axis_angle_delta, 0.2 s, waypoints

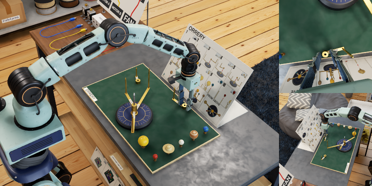R 674 -114 36, 0 -1 -100, -11 99 -1, 38. Base. Camera -186 -1033 1242, 41 61 -68, 84 -55 1

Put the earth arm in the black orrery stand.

position: 0.0 0.0 -0.2; rotation: -0.15 -0.98 -0.11 0.4; gripper: 0.0
base: 0.0 0.0 0.0
